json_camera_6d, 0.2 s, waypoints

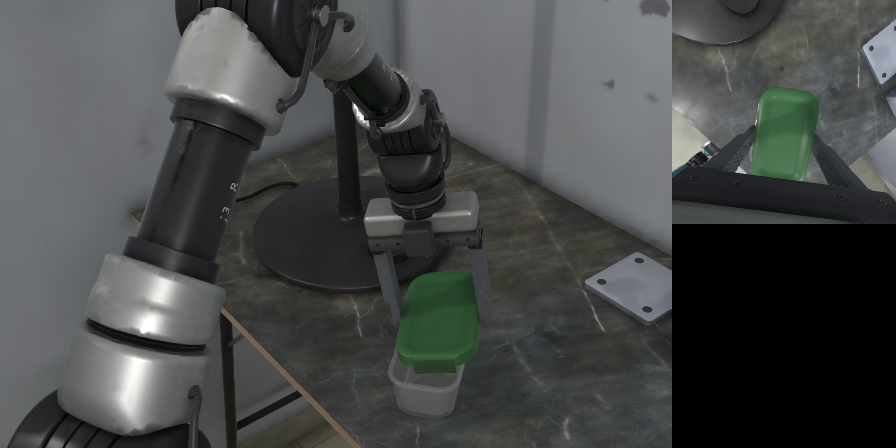R 132 114 1140, 21 83 52, 95 -7 -29, 97. Camera 838, -6 -83 -55
{"arm": {"position": [0.132, 0.114, 1.140], "rotation": [0.207, -0.555, 0.806, 0.955, -0.066, -0.290], "gripper": 0.097}}

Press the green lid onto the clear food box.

{"arm": {"position": [0.119, 0.121, 1.142], "rotation": [0.273, -0.545, 0.793, 0.935, -0.043, -0.352], "gripper": 0.087}}
